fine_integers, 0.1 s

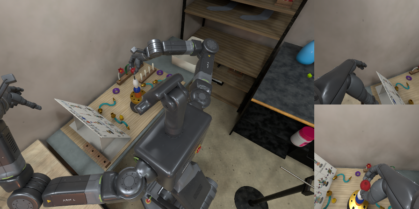R 435 -241 1206, 16 40 -90, 93 -38 -1, 26, tips 15 25 124, 23 66 125, 6 66 125, -10 43 56, -22 41 51. L 503 246 1386, 16 -44 -88, -99 -3 -16, 96, tips 15 12 123, 23 -106 124, 6 -106 125, -10 -40 66, -22 -39 60. Base. Camera -155 250 1876, 39 -45 -80, -79 -61 -4
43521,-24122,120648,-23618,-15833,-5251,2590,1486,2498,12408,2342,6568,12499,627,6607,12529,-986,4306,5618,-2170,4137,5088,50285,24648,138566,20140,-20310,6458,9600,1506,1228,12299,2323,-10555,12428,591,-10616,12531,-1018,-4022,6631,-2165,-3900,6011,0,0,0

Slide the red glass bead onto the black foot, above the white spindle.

43505,-23928,120143,-23623,-15832,-5250,1085,1580,3373,12211,2271,6163,12393,616,6020,12334,-995,4259,5567,-2094,4052,5166,50292,24641,138566,20135,-20301,6465,9600,1502,1196,12309,2312,-10564,12424,596,-10618,12530,-1022,-4038,6661,-2141,-3900,6008,2,-7,2
